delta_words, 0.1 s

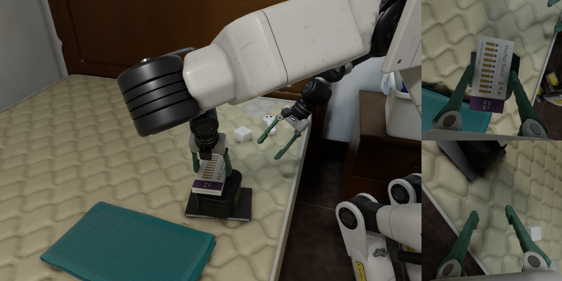R 195 664 999, -56 83 -3, -66 -42 63, 68. L -11 627 835, 8 92 37, 98 0 -20, 86. Camera 772, -1 53 85, 100 3 0

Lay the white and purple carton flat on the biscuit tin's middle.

R right 0 L right 16 down 18 near 3 cw 2 close 5
